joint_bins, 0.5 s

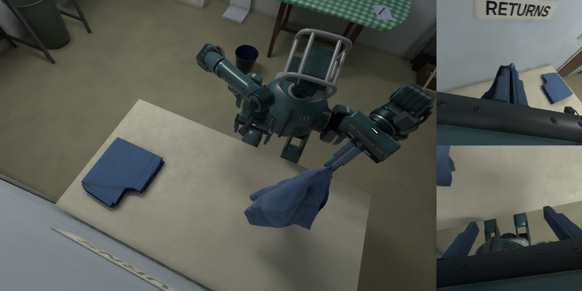R joints 154 29 -112 96 -35 99 -120, 334 -113 1138, 0 0 -100, 0 -100 0, 110. L joints 151 17 -97 42 120 -75 7, 516 96 1438, 78 -45 -43, -50 -87 1, 3. Torso joints 256. Base. Camera 822 -65 1915, -44 -16 -88, -41 91 4

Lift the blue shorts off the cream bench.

128 128 128 128 128 128 128 255 128 128 128 128 128 128 128 6 128 128 128 128
